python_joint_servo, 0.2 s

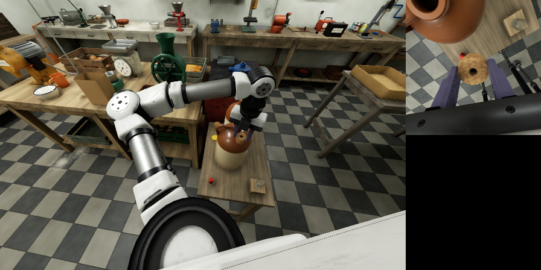R joints -25 98 74 123 75 98 120, 549 -236 341, 0 0 -100, -64 -77 0, 40. Torso joints 641. Base. Camera 246 -16 748, 64 -13 -76, -21 -98 0
arm.servo_j([-0.438, 1.714, 1.299, 2.139, 1.301, 1.715, 2.095])
arm.gripper.move(0.040)
torso.move(0.641)
base.move(0.000, 0.000, 0.000)

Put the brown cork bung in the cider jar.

arm.servo_j([-0.411, 1.788, 1.299, 1.982, 1.259, 1.723, 2.211])
arm.gripper.move(0.036)
